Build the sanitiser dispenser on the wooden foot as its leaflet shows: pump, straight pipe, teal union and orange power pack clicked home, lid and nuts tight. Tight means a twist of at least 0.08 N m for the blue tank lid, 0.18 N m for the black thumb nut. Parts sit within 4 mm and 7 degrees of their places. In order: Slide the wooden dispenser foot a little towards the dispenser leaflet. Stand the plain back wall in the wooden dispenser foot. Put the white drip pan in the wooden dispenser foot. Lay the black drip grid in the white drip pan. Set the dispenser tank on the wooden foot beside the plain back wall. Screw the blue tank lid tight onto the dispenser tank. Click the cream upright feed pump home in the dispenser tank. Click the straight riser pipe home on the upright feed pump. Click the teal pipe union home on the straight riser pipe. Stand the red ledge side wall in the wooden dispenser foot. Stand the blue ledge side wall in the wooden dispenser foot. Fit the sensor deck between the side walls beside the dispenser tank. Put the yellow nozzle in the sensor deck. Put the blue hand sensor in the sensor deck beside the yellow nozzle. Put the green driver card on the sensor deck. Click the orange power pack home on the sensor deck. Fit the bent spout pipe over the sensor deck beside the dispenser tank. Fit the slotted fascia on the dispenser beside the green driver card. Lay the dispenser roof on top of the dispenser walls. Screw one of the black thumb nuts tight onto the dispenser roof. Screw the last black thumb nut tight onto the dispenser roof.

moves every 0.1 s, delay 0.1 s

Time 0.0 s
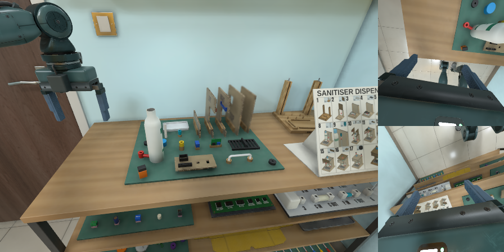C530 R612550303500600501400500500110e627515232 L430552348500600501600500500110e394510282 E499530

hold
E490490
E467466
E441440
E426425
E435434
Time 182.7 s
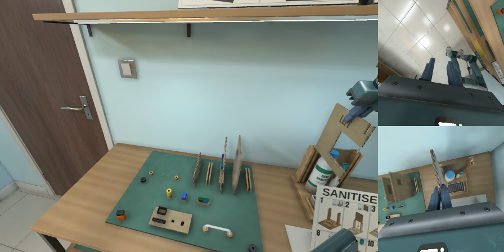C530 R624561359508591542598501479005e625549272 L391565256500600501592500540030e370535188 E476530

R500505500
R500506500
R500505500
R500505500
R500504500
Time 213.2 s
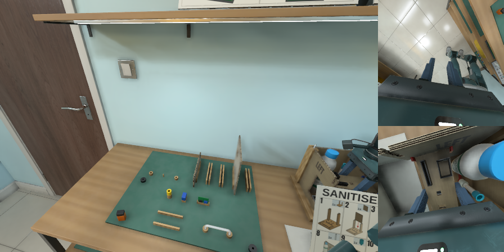C530 R642620349483599504520499598065e623549279 L391565256500600501592500540030e370536188 E476530

hold
hold
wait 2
R500488500
R499474500
R496462499
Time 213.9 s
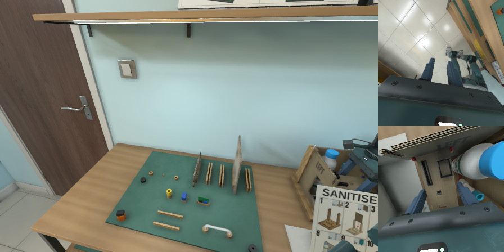C530 R642616349483599504521499598075e623549278 L391565256500600501592500540030e370536188 E476530

R491455497500501500460
R478460493500501499460
R464472489499501499462
R455487488499502499500e504504482
R450499488499503499500e503506483
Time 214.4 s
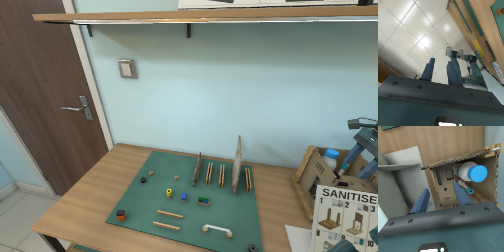C530 R630597346485599505522499598050e626549269 L391565256499600501592500540030e370536188 E476530

R448505490e502503488
R447508492499502500500e501500495
R448509495499503499500e499500504
R447510498499503499500e498499511
R448511501499502499500e497498516
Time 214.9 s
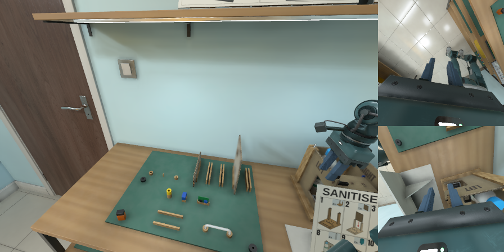C530 R603600342488599504527499596035e626549267 L391565256499600501592500540030e370536188 E476530

R448513502499502499500
R449513504500503499500
R449514505500503499500
R450514507499503499500
R451514509499503499500
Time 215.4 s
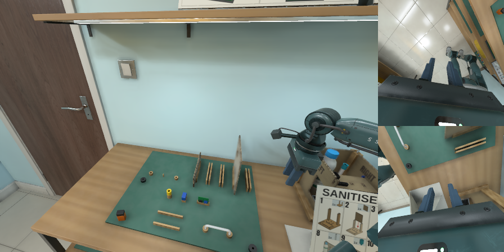C530 R575607344491600504532499595035e621547283 L391565256499600501592500540030e370536188 E476530

R451515509500503499500
R450515510500503499500
R451515510499503499500
R452515510499503499500e470498540
R451515510500502499500e466498539
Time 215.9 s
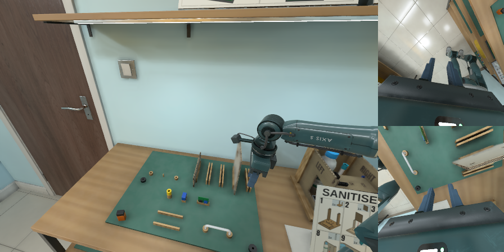C530 R545616350494600502538501593035e608547305 L391566256499600501592500540030e370536188 E476530

R451514510500502499500
R451515510500503499500
R451515510500503499500
R451515509500503499500
R452514509500503499500
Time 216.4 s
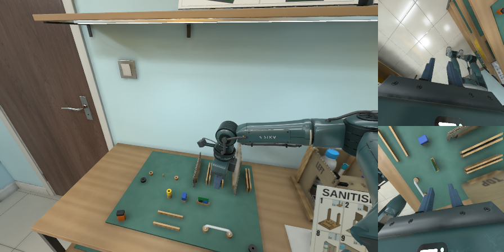C530 R518624356496600502542500591035e585549323 L391565256499600501592500540030e370536188 E476530

R452514509500502499500
R451515510500502499500e447507517
R450515510500503498500
R452514510500503498500
R453516509500502499500
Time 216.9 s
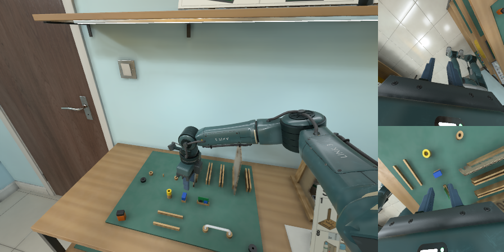C530 R495632361499600501546500589035e557554331 L391565256499600501592500540030e370536188 E476530

R458518509500502500500
R472517506
R489515503
R498511501501500500500
R500506500
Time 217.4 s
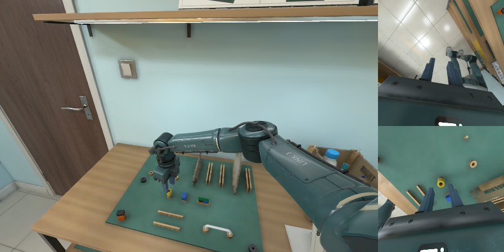C530 R479640364500600500549500587035e541560330 L391565256499600501592500540030e370536188 E476530

R500503500
hold
hold
hold
hold
R501508501500500500496
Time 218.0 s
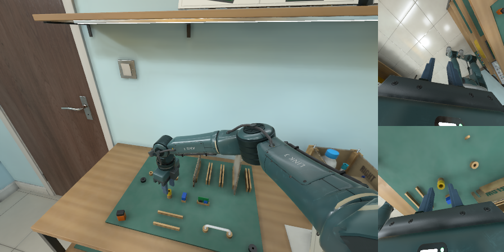C530 R479642364500600501549499587035e541561330 L391565256500600501592500540030e370536188 E476530

R501515501
R500518500
R499515501
R500510500
R500503500500501500500
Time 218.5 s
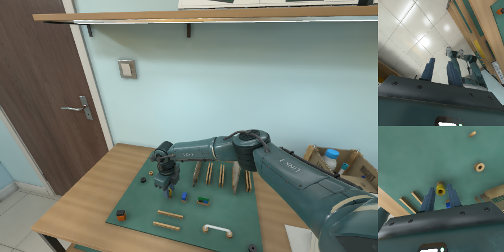C530 R479649364500600500549499587031e539565329 L391565256500600501592500540030e370536188 E476530

hold
R500500500500500500483
hold
hold
hold
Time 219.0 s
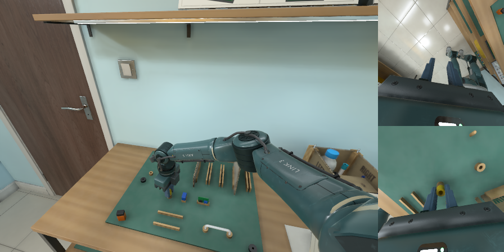C530 R479649364500600500549500587019e539565329 L391565256500600501592500540030e370536188 E476530

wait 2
R500487500
R501473500
R507460499500498500500
R514455497499495500500
R526458495499491500500
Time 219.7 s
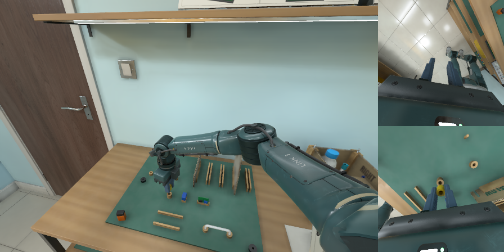C530 R482634364500600501546499589019e546556331 L391565256500600501592500540030e370536188 E476530

R538466492499488500500
R546475491499486500500
R550481490499485500500
R551485490500484499500
R552486490500483499500
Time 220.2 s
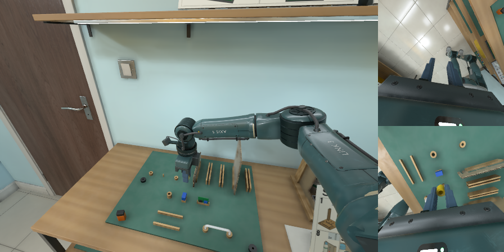C530 R506620359500600501522499598019e573548328 L391565256500600501592500540030e370536188 E476530

R551486490499483499500e547490482
R551486490499484500500e545491477
R551486490499484500500e544492474
R551486490500484500500
R551485490500484499500
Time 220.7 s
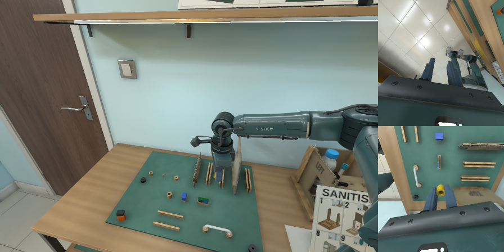C530 R531613354500600501494499600019e598544315 L391565256500600501592500540030e370536188 E476530

R551485491500484499500
R551485491499484500500
R551486491499484500500
R551486490500483499500
R551486491500484499500
